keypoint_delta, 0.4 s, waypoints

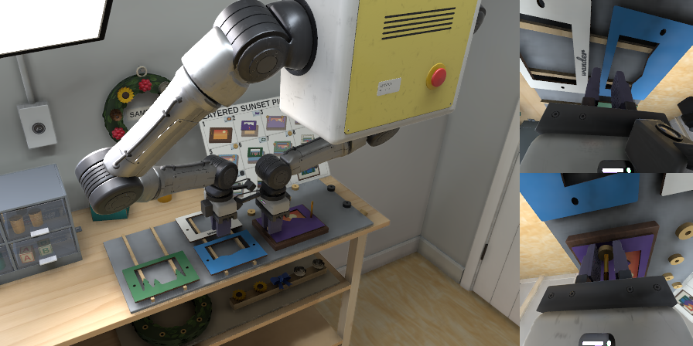R 40 764 1009, 0 100 0, -48 0 88, 22. L -97 749 978, 0 100 0, 48 0 -88, 21. Base. Camera 814, 1 51 86, 100 -1 0

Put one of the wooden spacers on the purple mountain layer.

R500505500507500488493500512 L500500500 B500500500
